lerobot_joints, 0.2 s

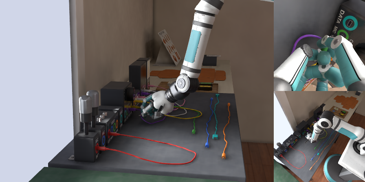R joints -12 67 100 49 -42 16, 694 12 36, 69 -36 -63, 26 -68 68, 20, tips 0 15 123, 10 -8 144, 13 14 146, 16 -11 101, 22 8 79. Torso joints 813. Base. Camera 407 1730 519, 18 -96 -21, -98 -19 0
{"j1.pos": -12.5, "j2.pos": 67.4, "j3.pos": 99.6, "j4.pos": 49.0, "j5.pos": -41.9, "j6.pos": 16.1, "grip.pos": 13, "thumb_x.pos": 0.0, "thumb_y.pos": 14.9, "thumb_z.pos": 122.9, "index_x.pos": 9.6, "index_y.pos": -7.7, "index_z.pos": 144.3, "middle_x.pos": 13.2, "middle_y.pos": 14.3, "middle_z.pos": 146.2, "ring_x.pos": 15.8, "ring_y.pos": -11.4, "ring_z.pos": 101.5, "little_x.pos": 22.4, "little_y.pos": 7.9, "little_z.pos": 78.7, "t1.pos": 812.5, "forward.pos": 0.0, "left.pos": 0.0, "turn_left.pos": 0.0}

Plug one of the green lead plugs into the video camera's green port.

{"j1.pos": -9.9, "j2.pos": 64.7, "j3.pos": 103.9, "j4.pos": 34.4, "j5.pos": -36.8, "j6.pos": 27.3, "grip.pos": 16, "thumb_x.pos": 0.0, "thumb_y.pos": 27.7, "thumb_z.pos": 101.1, "index_x.pos": 5.8, "index_y.pos": 8.6, "index_z.pos": 138.8, "middle_x.pos": 12.9, "middle_y.pos": -3.3, "middle_z.pos": 138.2, "ring_x.pos": 12.1, "ring_y.pos": -17.0, "ring_z.pos": 93.4, "little_x.pos": 20.3, "little_y.pos": 6.7, "little_z.pos": 93.5, "t1.pos": 812.5, "forward.pos": 0.1, "left.pos": 0.1, "turn_left.pos": 0.0}
